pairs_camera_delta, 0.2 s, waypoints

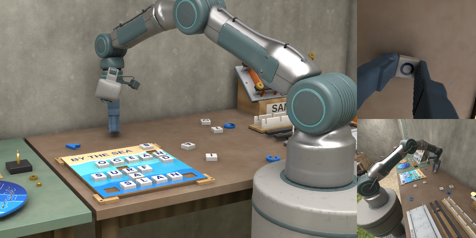R -195 28 1804, 3 100 9, 15 8 -99, 28. Base. Camera 528, 0 -97 -26

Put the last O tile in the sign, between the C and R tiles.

position x=+1 y=-7 z=-14 rotation rx=+0.0 ry=+2.4 rz=+0.6 grip=-28 | base forward=+0 left=+0 turn_left=+0.0
